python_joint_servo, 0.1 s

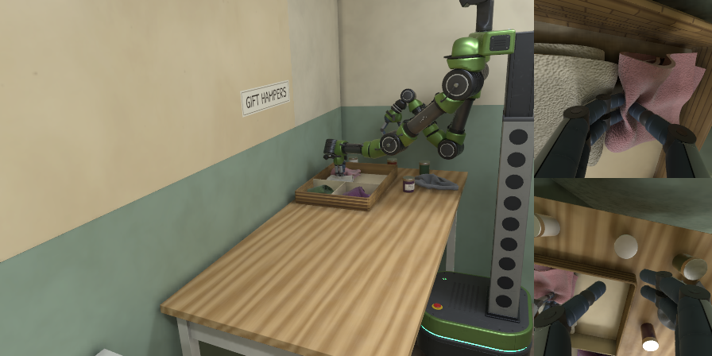R joints 15 7 138 22 -105 162, 462 -281 978, 5 1 -100, -96 -28 -5, 42, tips 0 -30 145, 12 29 147, -12 29 147. L joints -15 42 45 61 -75 94, 681 -86 815, 1 -36 -93, 0 -93 36, 4, tips 0 15 146, 12 -5 147, -12 -5 147. Torso joints 568. Base. Camera -62 2010 1500, 48 -83 -29, -87 -48 -8
right.servo_j([0.268, 0.116, 2.406, 0.376, -1.829, 2.820])
right.gripper.move(0.042)
right.move_thumb(0.000, -0.030, 0.145)
right.move_index(0.012, 0.029, 0.147)
right.move_middle(-0.012, 0.029, 0.147)
left.servo_j([-0.262, 0.730, 0.788, 1.063, -1.310, 1.646])
left.gripper.move(0.004)
left.move_thumb(0.000, 0.015, 0.146)
left.move_index(0.012, -0.005, 0.147)
left.move_middle(-0.012, -0.005, 0.147)
torso.move(0.568)
base.move(0.000, 0.000, 0.000)

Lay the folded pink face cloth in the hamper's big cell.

right.move_index(0.012, 0.028, 0.146)
right.move_middle(-0.012, 0.029, 0.146)
left.servo_j([-0.253, 0.721, 0.810, 1.024, -1.327, 1.664])
left.gripper.move(0.000)
left.move_thumb(0.000, -0.003, 0.138)
left.move_index(0.012, 0.008, 0.140)
left.move_middle(-0.012, 0.010, 0.140)
